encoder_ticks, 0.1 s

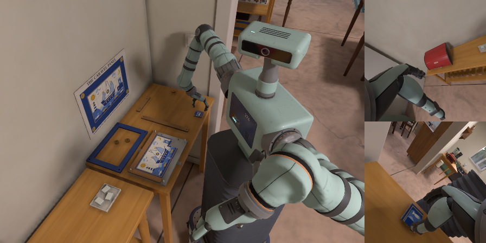R joints -29 103 -38 107 135 -61 -144, 36 -499 54, 0 0 -100, -78 62 0, 60, tips 12 3 104, 17 75 105, 3 76 105. L joints -12 114 53 95 140 -105 55, 377 414 575, 0 0 -100, -100 0 0, 81, tips 13 10 103, 18 -89 104, 3 -90 105. Torso joints 332. Base. Camera 511 600 1092, -23 -68 -70, -95 31 0
1717,3222,1620,3266,3587,1350,410,60,12,3,104,17,75,105,3,76,105,1906,3348,2657,3131,3646,850,2672,81,13,10,103,18,-89,104,3,-90,105,332,0,0,2048

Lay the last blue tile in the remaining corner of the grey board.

1729,3200,1618,3255,3567,1338,428,60,12,3,104,17,75,105,3,76,105,1906,3349,2656,3131,3646,850,2672,81,13,10,103,18,-89,104,3,-90,105,332,0,0,2048
